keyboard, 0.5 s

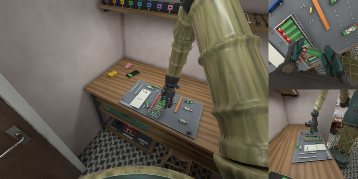R 231 699 598, 0 100 0, 17 0 -99, 64. Base. Camera 797, 0 69 72, 100 0 0

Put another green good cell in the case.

> a20 f1 w24 q30 x11
